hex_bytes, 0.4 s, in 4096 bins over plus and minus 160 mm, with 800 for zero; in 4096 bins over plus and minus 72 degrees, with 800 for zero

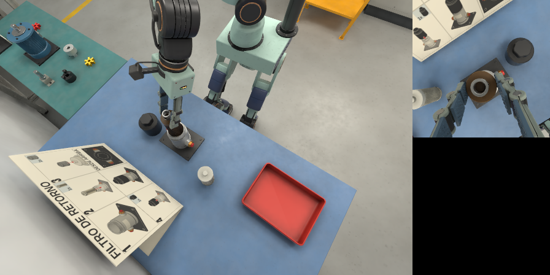R -151 506 264, -29 93 -21, -58 1 81, 49. Camera 721, -7 93 35, 100 8 0

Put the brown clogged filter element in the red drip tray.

87B6645288228067B1B03
